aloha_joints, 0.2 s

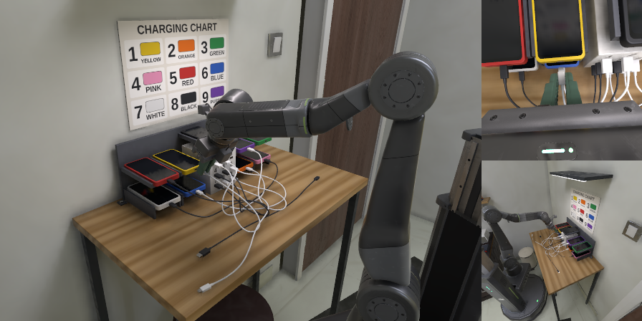R joints 46 14 87 -11 51 21, 348 -431 969, 23 -44 -87, -88 -47 0, 11. Torso joints 258. Camera 550 414 1384, -31 -86 -41, -94 34 2
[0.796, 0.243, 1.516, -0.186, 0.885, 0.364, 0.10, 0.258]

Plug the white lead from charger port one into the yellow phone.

[0.802, 0.264, 1.496, -0.182, 0.883, 0.357, 0.00, 0.258]
